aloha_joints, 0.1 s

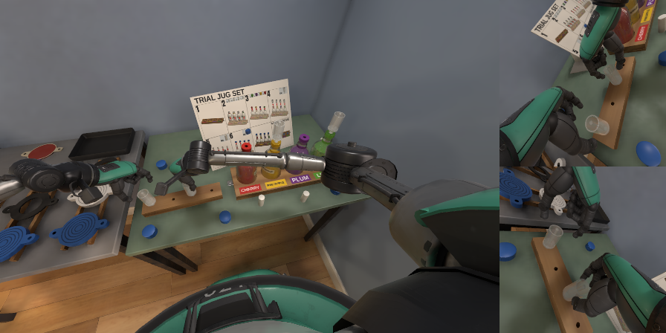R joints 61 18 -81 96 35 -61 41, 455 105 89, 1 1 -100, 77 63 1, 20, tips 15 22 124, 15 71 126, 6 43 74, -10 40 66, -21 39 59. L joints 70 76 -87 113 79 -37 -4, 454 244 114, 1 0 -100, -76 65 -1, 43, tips 15 -7 124, 14 -86 126, 6 -44 74, -10 -40 66, -21 -39 60. Torso joints 312. Base. Head -14 48. Camera 102 -19 572, 61 -17 -78, -24 -97 1
[1.219, 1.324, -1.517, 1.967, 1.373, -0.637, -0.062, 0.45, 0.015, -0.007, 0.124, 0.014, -0.086, 0.126, 0.006, -0.044, 0.074, -0.010, -0.040, 0.066, -0.021, -0.039, 0.060, 1.058, 0.316, -1.411, 1.670, 0.615, -1.067, 0.722, 0.21, 0.015, 0.022, 0.124, 0.015, 0.071, 0.126, 0.006, 0.043, 0.074, -0.010, 0.040, 0.066, -0.021, 0.039, 0.059, 0.312, 0.000, 0.000, 0.000, -0.248, 0.831]

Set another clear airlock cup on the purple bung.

[1.219, 1.324, -1.517, 1.968, 1.373, -0.637, -0.062, 0.45, 0.015, -0.008, 0.124, 0.014, -0.087, 0.126, 0.006, -0.044, 0.074, -0.010, -0.040, 0.066, -0.021, -0.039, 0.059, 1.058, 0.316, -1.411, 1.671, 0.613, -1.067, 0.723, 0.02, 0.015, 0.027, 0.124, 0.015, 0.067, 0.126, 0.006, 0.043, 0.073, -0.010, 0.041, 0.065, -0.021, 0.039, 0.059, 0.312, 0.000, 0.000, 0.000, -0.246, 0.831]
